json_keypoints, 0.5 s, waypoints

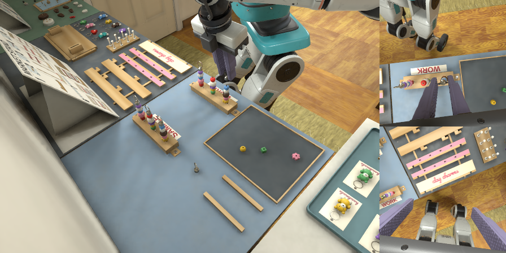R 367 69 262, 0 0 -100, 0 -100 0, 128. L 260 387 135, -21 -16 -96, -55 83 -2, 23. Base. Camera 423 913 565, -5 -64 -77, -98 18 -8
{"right": {"points": [366.6, 68.9, 381.7, 366.8, 142.9, 261.7, 366.7, -5.1, 261.7]}, "left": {"points": [285.7, 406.1, 250.6, 248.6, 404.4, 134.6, 272.2, 368.8, 135.4]}, "base": [0.0, 0.0, 0.000]}

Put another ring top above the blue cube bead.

{"left": {"points": [285.3, 406.1, 235.5, 250.3, 400.9, 119.5, 269.9, 372.0, 120.2]}}
